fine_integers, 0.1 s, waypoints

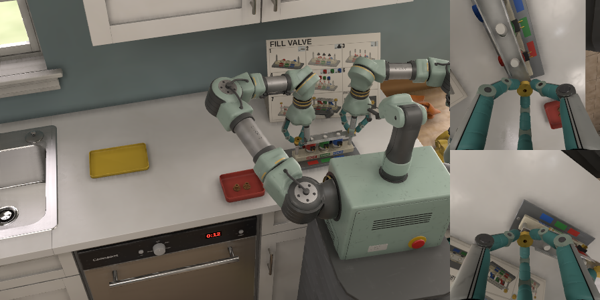R 469 -87 104, 0 0 -100, -3 100 0, 20, tips 0 -18 146, 16 8 146, -17 9 146. L 455 105 104, 0 0 -100, -96 -26 0, 21, tips 0 19 146, 16 -9 146, -16 -9 146. Base. Camera -814 535 1312, 72 -10 -69, -16 -99 -2
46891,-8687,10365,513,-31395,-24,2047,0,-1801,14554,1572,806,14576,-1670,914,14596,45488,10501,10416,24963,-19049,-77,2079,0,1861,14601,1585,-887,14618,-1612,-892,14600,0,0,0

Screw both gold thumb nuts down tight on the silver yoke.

47013,-8621,10524,-7497,-30483,43,623,0,-392,13834,-497,246,13474,239,-372,13399,45539,10564,10553,19259,-24760,-49,644,0,314,13877,-375,273,13403,458,62,13404,5,-65,5
